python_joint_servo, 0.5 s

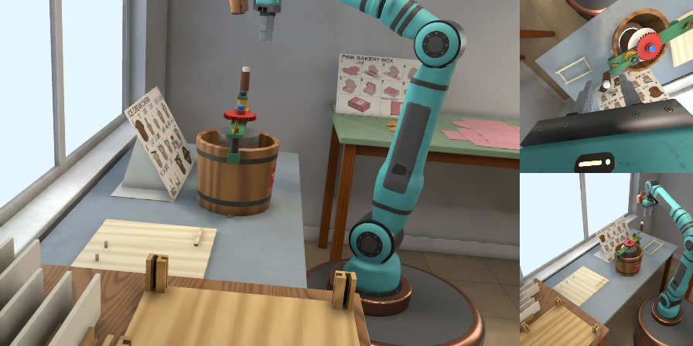R joints 18 -13 88 2 105 -9, 470 -121 487, 0 4 -100, 14 99 4, 45. Base. Camera 168 1664 645, 15 -94 -31, -98 -18 8
arm.servo_j([0.306, -0.230, 1.544, 0.037, 1.834, -0.155])
arm.gripper.move(0.045)
base.move(0.000, 0.000, 0.000)

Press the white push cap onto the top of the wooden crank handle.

arm.servo_j([0.307, -0.248, 1.517, 0.038, 1.883, -0.155])
